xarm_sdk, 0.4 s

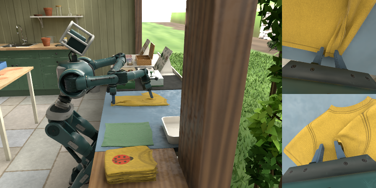R 588 89 823, 32 1 -95, 1 -100 -1, 34. L 289 4 821, 1 1 -100, 1 -100 -1, 34. Base. Camera 372 -1655 1454, 7 94 -33, 100 -8 -1
right.set_servo_cartesian([588.2, 88.6, 823.0, -179.6, -18.4, 0.4])
right.set_gripper_position(261)
left.set_servo_cartesian([289.0, 4.1, 820.7, -179.6, -0.4, 0.8])
left.set_gripper_position(261)
base.move(0.0, 0.0, 0.0)

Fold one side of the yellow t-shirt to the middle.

right.set_servo_cartesian([584.8, 87.7, 841.6, -179.8, -17.3, 0.5])
left.set_servo_cartesian([288.9, -10.6, 820.2, -179.5, -0.4, 0.8])
left.set_gripper_position(260)
base.move(-0.2, 0.1, 0.0)
